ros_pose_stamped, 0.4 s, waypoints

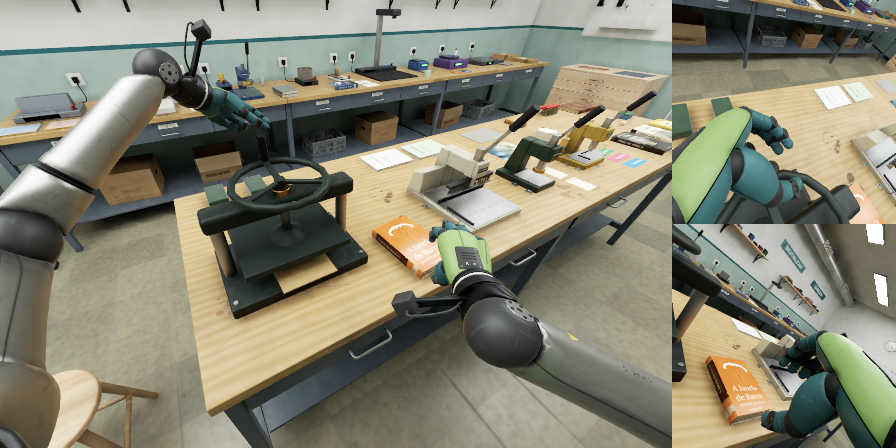R 533 -31 209, 59 14 -79, 77 17 61, 59, tips 15 9 125, 21 83 126, 4 82 126, -12 81 121, -28 84 110. L 682 407 362, 35 -71 -61, -80 -57 21, 36, tips 15 -21 125, 24 -71 125, 6 -72 126, -10 -40 66, -22 -39 59. Camera 131 29 583, 73 26 -63, 33 -94 0
right_pose: {position: {x: 0.5334, y: -0.0313, z: 0.2085}, orientation: {x: 0.591, y: 0.740, z: 0.252, w: 0.199}}
right_gripper: {position: 0.0586}
right_thumb: {thumb_x: 0.0149, thumb_y: 0.0088, thumb_z: 0.1247}
right_index: {index_x: 0.0212, index_y: 0.0829, index_z: 0.1260}
right_middle: {middle_x: 0.0040, middle_y: 0.0819, middle_z: 0.1257}
right_ring: {ring_x: -0.0125, ring_y: 0.0810, ring_z: 0.1213}
right_little: {little_x: -0.0276, little_y: 0.0841, little_z: 0.1101}
left_pose: {position: {x: 0.6816, y: 0.4070, z: 0.3616}, orientation: {x: 0.817, y: -0.369, z: 0.341, w: 0.282}}
left_gripper: {position: 0.0357}
left_thumb: {thumb_x: 0.0150, thumb_y: -0.0207, thumb_z: 0.1245}
left_index: {index_x: 0.0239, index_y: -0.0708, index_z: 0.1254}
left_middle: {middle_x: 0.0064, middle_y: -0.0720, middle_z: 0.1255}
left_ring: {ring_x: -0.0100, ring_y: -0.0403, ring_z: 0.0664}
left_little: {little_x: -0.0216, little_y: -0.0391, little_z: 0.0593}

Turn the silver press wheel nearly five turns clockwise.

right_pose: {position: {x: 0.5334, y: -0.0312, z: 0.2086}, orientation: {x: 0.591, y: 0.739, z: 0.254, w: 0.200}}
right_gripper: {position: 0.0730}
right_thumb: {thumb_x: 0.0149, thumb_y: 0.0024, thumb_z: 0.1242}
right_index: {index_x: 0.0208, index_y: 0.0904, index_z: 0.1256}
right_middle: {middle_x: 0.0040, middle_y: 0.0907, middle_z: 0.1254}
right_ring: {ring_x: -0.0123, ring_y: 0.0907, ring_z: 0.1214}
right_little: {little_x: -0.0276, little_y: 0.0924, little_z: 0.1083}
left_pose: {position: {x: 0.6857, y: 0.4012, z: 0.3162}, orientation: {x: 0.817, y: -0.369, z: 0.341, w: 0.283}}
left_gripper: {position: 0.0081}
left_thumb: {thumb_x: 0.0150, thumb_y: -0.0364, thumb_z: 0.1246}
left_index: {index_x: 0.0239, index_y: -0.0587, index_z: 0.1254}
left_middle: {middle_x: 0.0065, middle_y: -0.0584, middle_z: 0.1256}
left_ring: {ring_x: -0.0102, ring_y: -0.0398, ring_z: 0.0659}
left_little: {little_x: -0.0213, little_y: -0.0391, little_z: 0.0592}
